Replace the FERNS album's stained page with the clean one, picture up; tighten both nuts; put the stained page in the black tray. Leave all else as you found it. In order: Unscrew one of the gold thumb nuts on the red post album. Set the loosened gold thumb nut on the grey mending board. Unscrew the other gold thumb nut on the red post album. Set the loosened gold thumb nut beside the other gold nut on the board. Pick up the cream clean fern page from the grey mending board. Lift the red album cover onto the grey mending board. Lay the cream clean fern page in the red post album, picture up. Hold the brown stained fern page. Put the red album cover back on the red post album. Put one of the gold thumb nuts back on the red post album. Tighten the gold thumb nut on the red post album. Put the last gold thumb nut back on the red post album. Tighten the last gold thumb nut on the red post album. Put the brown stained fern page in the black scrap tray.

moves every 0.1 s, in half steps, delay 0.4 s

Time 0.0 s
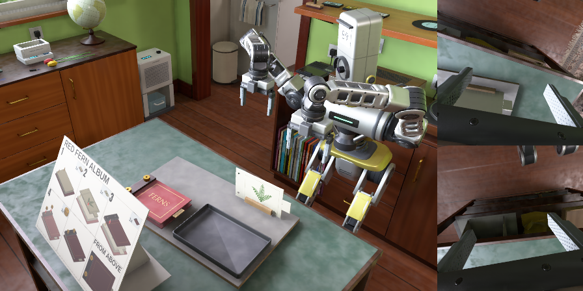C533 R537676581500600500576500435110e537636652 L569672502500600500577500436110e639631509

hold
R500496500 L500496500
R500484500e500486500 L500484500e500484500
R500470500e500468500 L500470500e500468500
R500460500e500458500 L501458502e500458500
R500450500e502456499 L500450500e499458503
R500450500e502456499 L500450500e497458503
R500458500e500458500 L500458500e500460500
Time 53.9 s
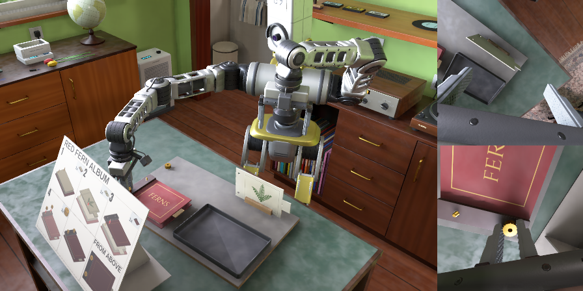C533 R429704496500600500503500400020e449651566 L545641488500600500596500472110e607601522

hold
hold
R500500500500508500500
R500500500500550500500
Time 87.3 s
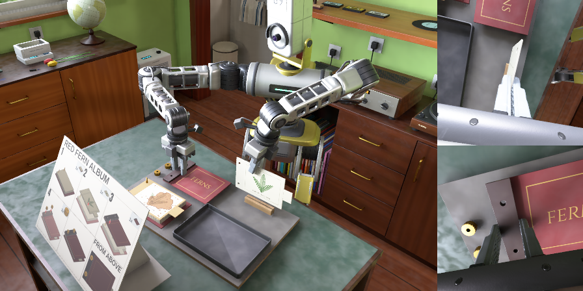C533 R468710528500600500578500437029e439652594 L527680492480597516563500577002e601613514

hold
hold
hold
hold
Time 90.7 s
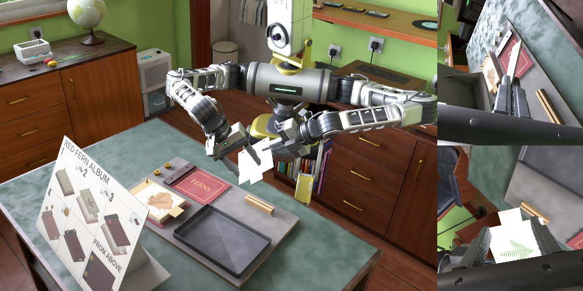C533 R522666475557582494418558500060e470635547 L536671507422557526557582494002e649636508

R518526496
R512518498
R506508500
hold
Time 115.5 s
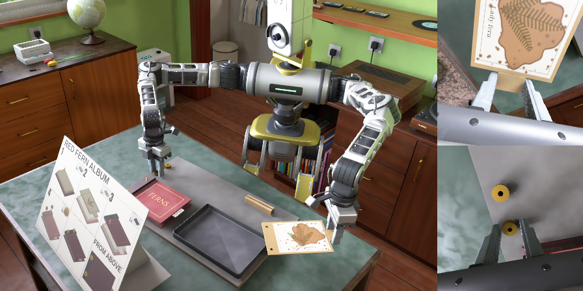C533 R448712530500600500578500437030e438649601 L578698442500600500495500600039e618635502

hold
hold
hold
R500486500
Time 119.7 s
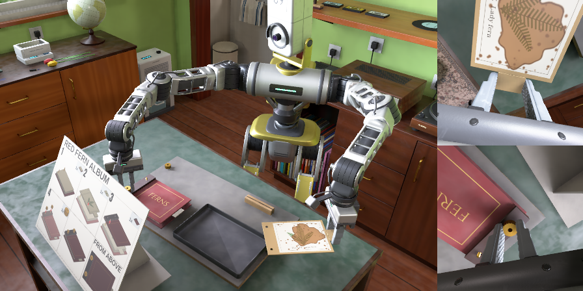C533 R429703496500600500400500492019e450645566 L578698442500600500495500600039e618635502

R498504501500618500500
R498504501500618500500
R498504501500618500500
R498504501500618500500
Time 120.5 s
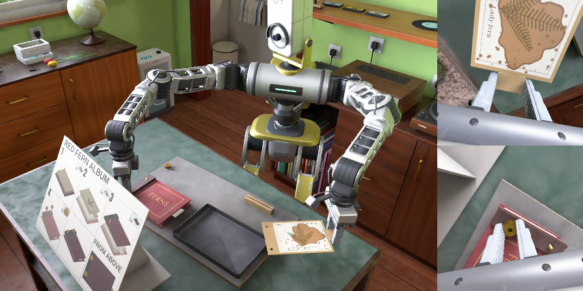C533 R429703496500600499514501599019e450644566 L578698442500600500495500600039e618635502

R498504501500610500500
R498504501500568500500
R498504501502524499500
hold
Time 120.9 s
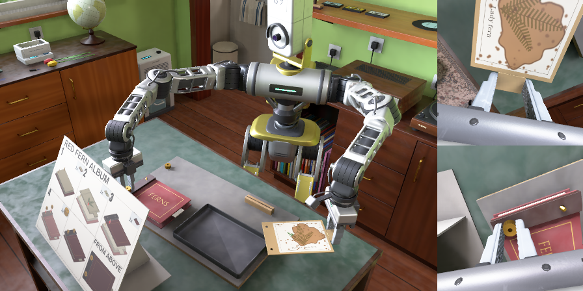C533 R429703496500600499586500551019e450642565 L578698442500600500495500600039e618635502

hold
R498502501500500500511
R498502501500490500500
R498500501500448500500
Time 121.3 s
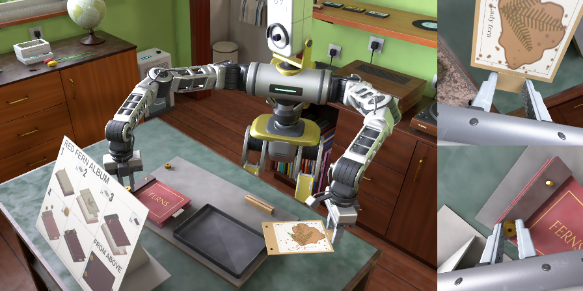C533 R429703497500600500597500522019e451642565 L578698442500600500495500600039e618635502

R500498500500406500500
R500500500500388500500
R500500500500384500500
R500500500500382500500
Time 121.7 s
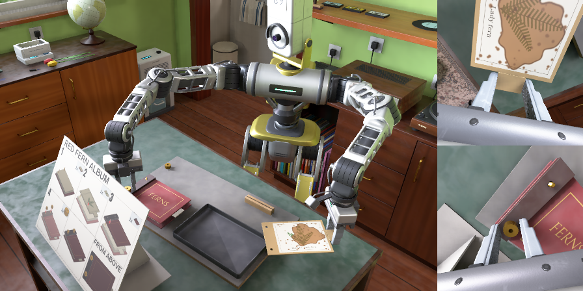C533 R429703497500600500592500538030e450642565 L578698442500600500495500600039e618635502

R500500500500382500500
R500500500500382500500
R500500500500382500500
R500500500500382500500
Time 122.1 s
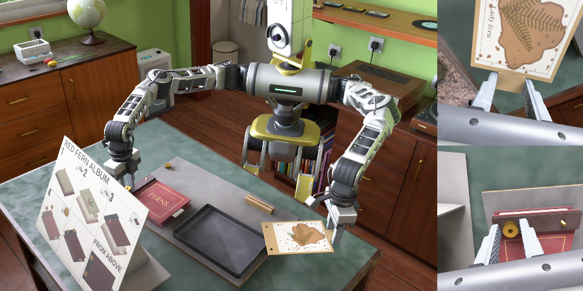C533 R429703497500600500530500595030e450644565 L578698442500600500495500600039e618635502

R500500500498382501500e497496505
R500500500498382501500
R500500500500384500500
R500502500502384499500
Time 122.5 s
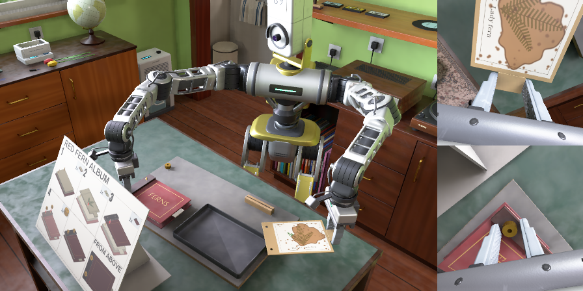C533 R429703497500600501444500583030e450645565 L578698442500600500495500600039e618635502

R500500500500382500500
R500498500500382500500
R500500500500382500500
R502502499500382500500
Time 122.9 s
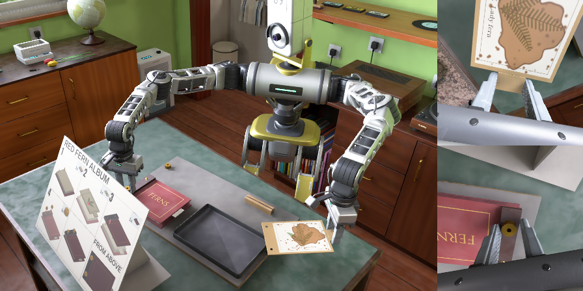C533 R429703497500600500400500508030e450645565 L578698442500600500495500600039e618635502

R500500500500384500500
R500500500500384500500
R500500500500382500500
R500500500500382500500e500498500
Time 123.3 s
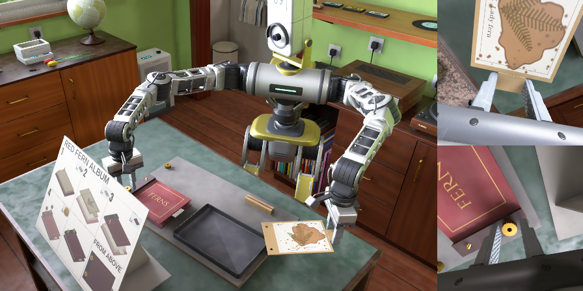C533 R429703497500600500432500427030e449646566 L578698442500600500495500600039e618635502

R500500500500382500500
R500500500500382500500
R500500500502392499486
R498500501502432499500
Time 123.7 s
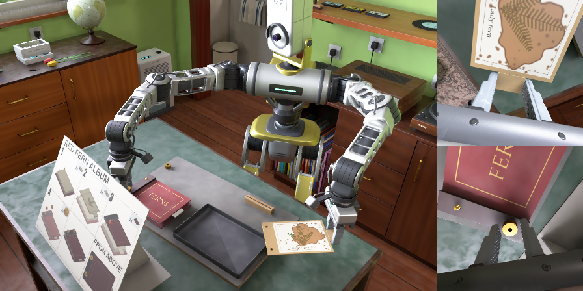C533 R429703497500600500514500401030e449646566 L578698442500600500495500600039e618635502

R500500500500476500500
hold
R500500500500510500500
R500500500500550500500
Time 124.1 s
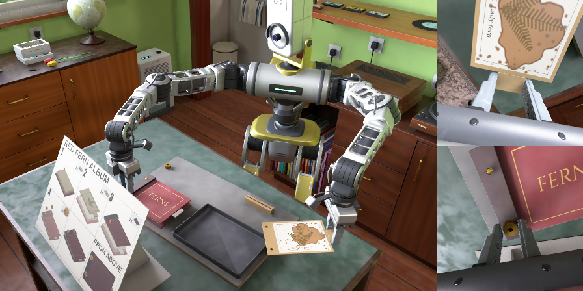C533 R429703496500600500577500436020e450647566 L578698442500600500495500600039e618635502

R500500500500594500500
R500500500500614500500e501494502
R500500500500616500500
R500500500500616500500
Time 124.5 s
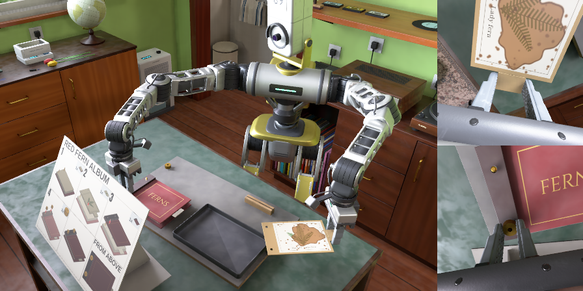C533 R429703497500600500567500426020e449647566 L578698442500600500495500600039e618635502

R500500500500618500500
R500500500500618500500
R500500500500618500500
R499500498500618500500e503490497
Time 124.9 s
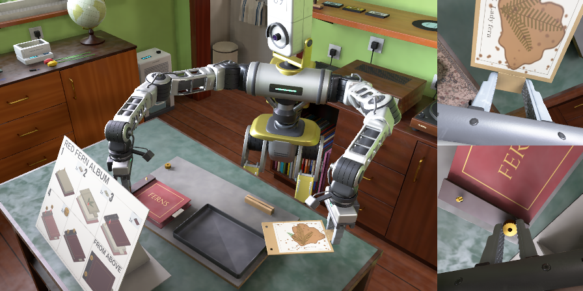C533 R429703497500600500486500401020e449646566 L578698442500600500495500600039e618635502

R499500498500618500500
R499500498500618500500
R499500498500618500500
R499500498500618500500
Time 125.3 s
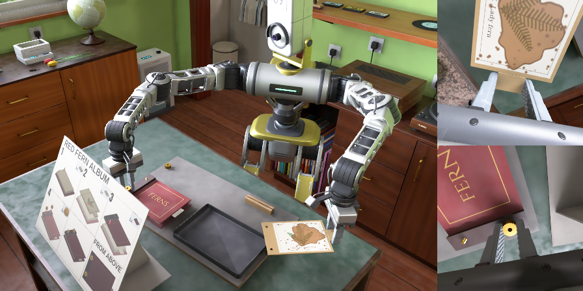C533 R429703497500600500414500450020e450645566 L578698442500600500495500600039e618635502

R499500498500616500500
R499500498501616502500
R497500499501618502500
R498500501500618500500
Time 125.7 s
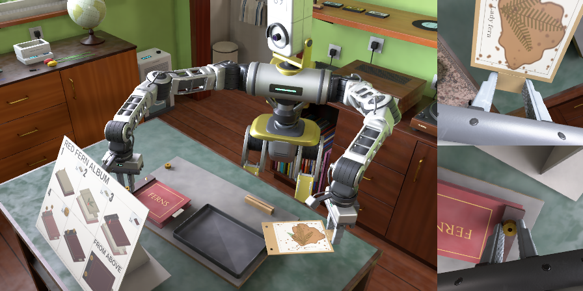C533 R429703497500600500407500536020e450645565 L578698442500600500495500600039e618635502

R498500501500618500500e502488499
R498500501501618502500
R498500501501618502500
R498500501500618500500
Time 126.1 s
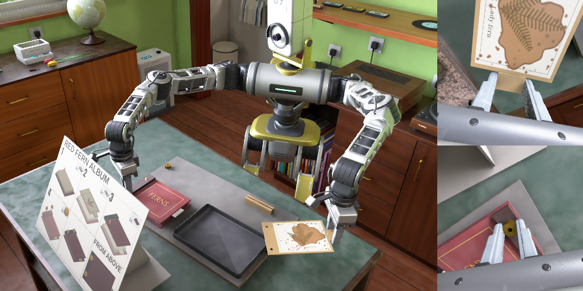C533 R429703497501600500470500595020e450644566 L578698442500600500495500600039e618635502

R498500501500618500500
R498500501500618500500
R498500501500608500510
R498500501500568500500
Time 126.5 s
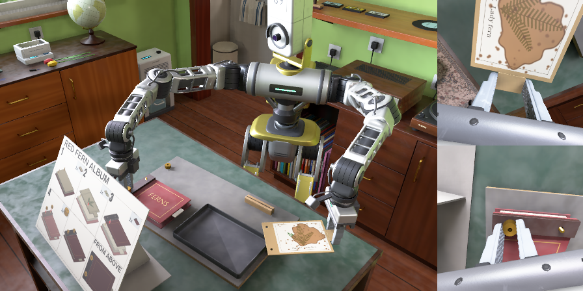C533 R429703496500600500556500583020e450643565 L578698442500600500495500600039e618635502

hold
hold
R503500501502492499500
R503500501500450500500
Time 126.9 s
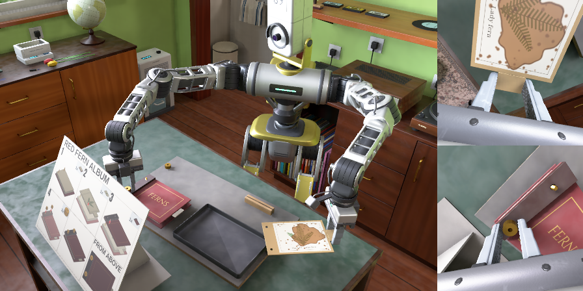C533 R429703497500600500597500524030e450642565 L578698442500600500495500600039e618635502

R500502500500406500500
R498502501500386500500
R500500500500382500500
R500498500500382500500
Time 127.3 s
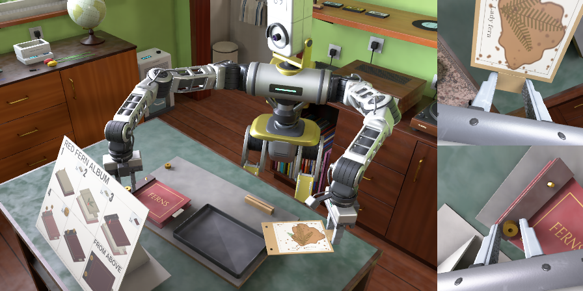C533 R429703497500600500592500538030e450642566 L578698442500600500495500600039e618635502

R500500500500382500500
R502500499500382500500
R500500500500384500500e501500502
R500500500500384500500
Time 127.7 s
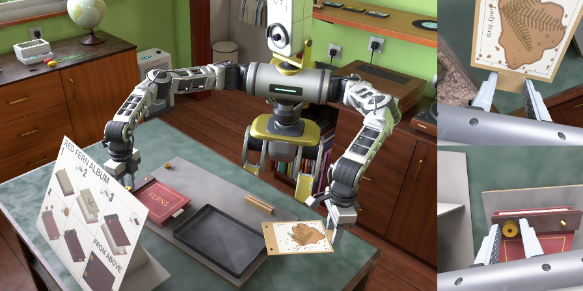C533 R429703497500600500529500596030e450644566 L578698442500600500495500600039e618635502

R499500498498382501500
R500500500500382500500
R500500500500382500500
R500500500500382500500
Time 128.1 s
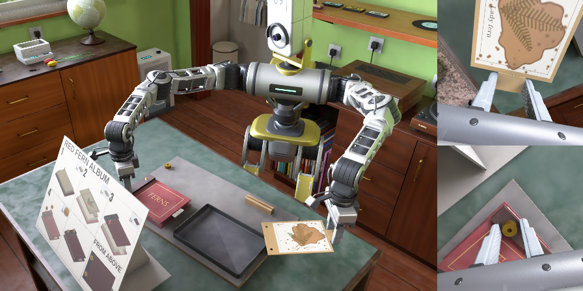C533 R429703497500600500444500583030e450644565 L578698442500600500495500600039e618635502

R500500500500384500500
R500500500500384500500e501496502
R500500500500382500500
R500500500500382500500
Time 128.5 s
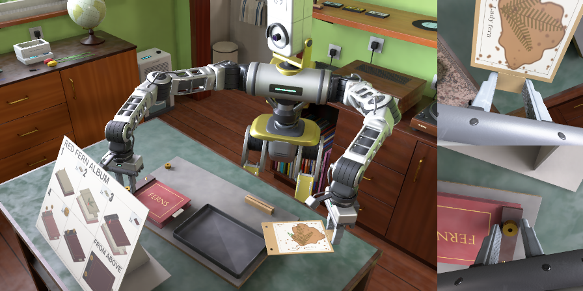C533 R429703497500600500400500508030e450645566 L578698442500600500495500600039e618635502

R500500500500382500500
R500500500499382498500
R500500500500382500500
R498500501500384500500
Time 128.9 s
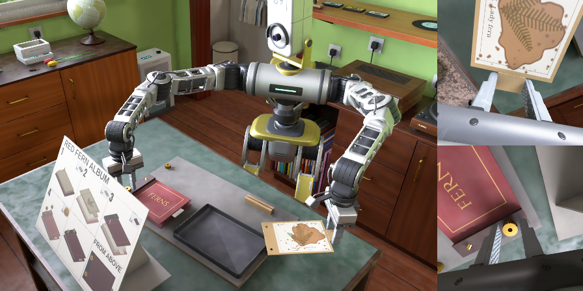C533 R429703497500600500432500427030e450645566 L578698442500600500495500600039e618635502

R500500500500384500500
R500500500500382500500
R500500500500390500500
R500500500500432500500
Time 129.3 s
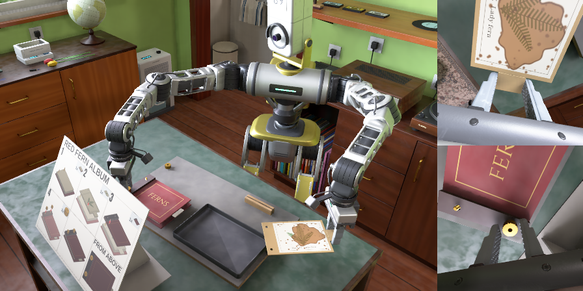C533 R429703497500600500514500401030e449647566 L578698442500600500495500600039e618635502

hold
R500500500
R500500500500500500500
hold
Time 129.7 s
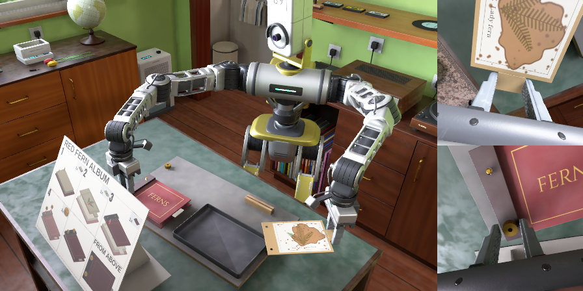C533 R429703497500600500577500436030e449647566 L578698442500600500495500600039e618635502

hold
R500500500500500500487
hold
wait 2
R500500500500510500495
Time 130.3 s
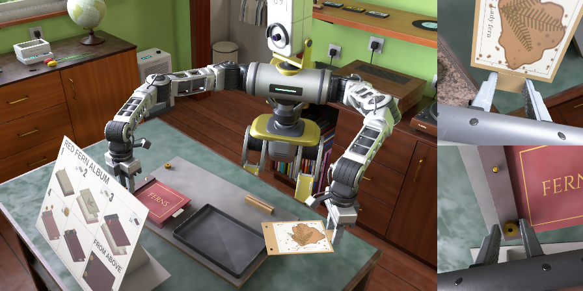C533 R429703497500600500578500438021e449647566 L578698442500600500495500600039e618635502

R500500500500550500500e501490497
R500500500500594500500
R500500500500614500500
R500500500500616500500
R500500500500616500500
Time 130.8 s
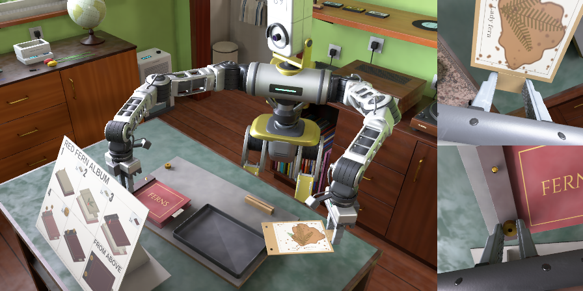C533 R429703497500600500573500431020e449646566 L578698442500600500495500600039e618635502

R500500500500618500500
R500500500500618500500
R500500500500618500500
R500500500500618500500
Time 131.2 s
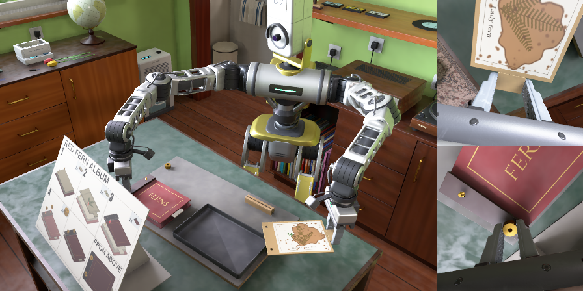C533 R429703497500600500497500400020e449646566 L578698442500600500495500600039e618635502

R500500500500618500500
R500500500500616500500e501494497
R500500500500616500500
R500500500500618500500
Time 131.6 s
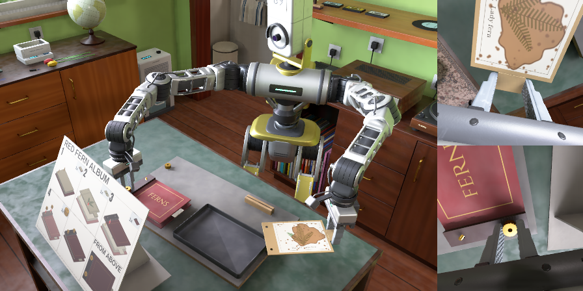C533 R429703497500600500420500440020e449646566 L578698442500600500495500600039e618635502

R500500500500618500500
R500500500500618500500
R500500500500618500500e503492501
R500500500500618500500
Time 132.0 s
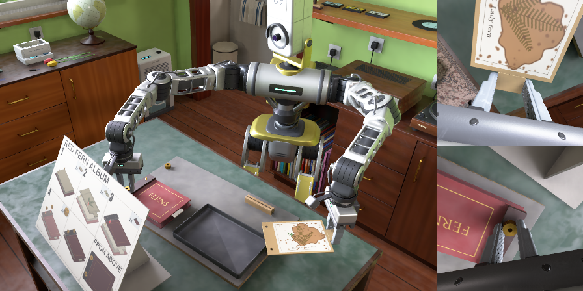C533 R429703497500600500403500525020e450645566 L578698442500600500495500600039e618635502

R500500500500618500500
R500500500500618500500
R500500500500618500500
R500500500500616500500
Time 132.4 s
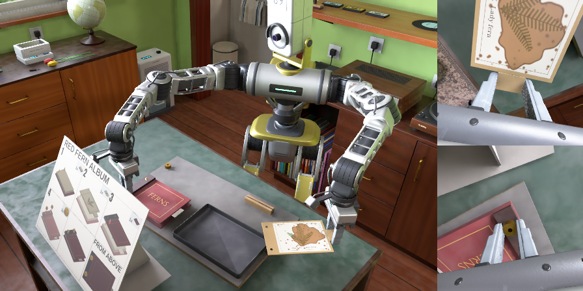C533 R429703497500600500459500591020e450644565 L578698442500600500495500600039e618635502

R500500500500616500500
R500500500500618500500e503490501
R500500500500610500510
R500500500500568500500
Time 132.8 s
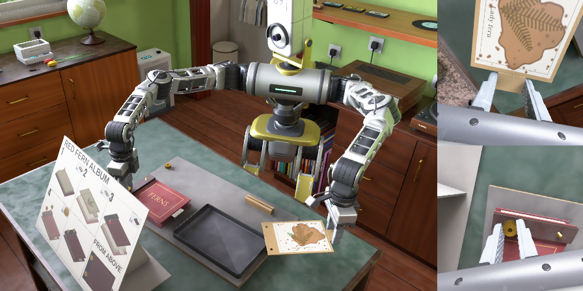C533 R429703497500600500546500589020e450644565 L578698442500600500495500600039e618635502

R500500500500524500500
hold
R500500500500490500500
R500500500500450500500
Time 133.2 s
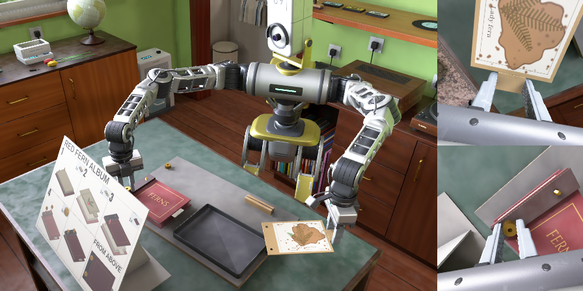C533 R429703496500600500596500527030e450642565 L578698442500600500495500600039e618635502

R498500501500406500500
R499500503500386500500
R501500502500382500500
R502500499500382500500
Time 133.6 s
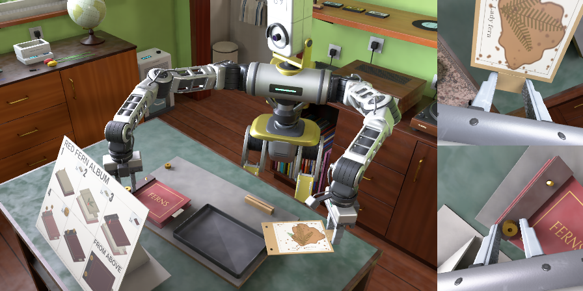C533 R429703496500600500595500530030e450643565 L578698442500600500495500600039e618635502

R499500498500384500500
R499500498500384500500
R500500500498382501500
R500500500498382501500e498494501
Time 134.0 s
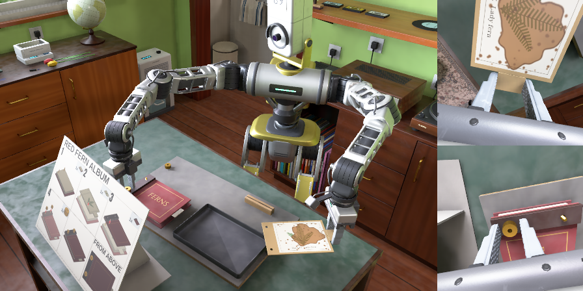C533 R429703497500600500540500592030e450644565 L578698442500600500495500600039e618635502

R500500500500382500500
R500500500500382500500
R500502500500382500500
R500500500500382500500
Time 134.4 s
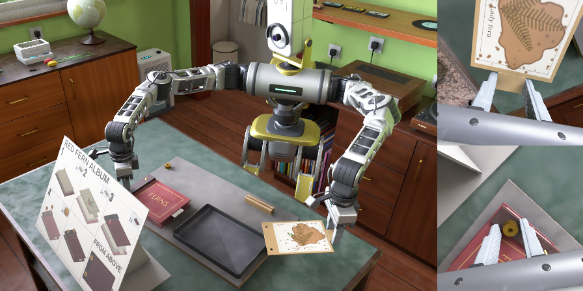C533 R429703497500600500454500589030e450644566 L578698442500600500495500600039e618635502

R500498500500384500500
R500500500500384500500
R500500500500382500500
R500500500500382500500
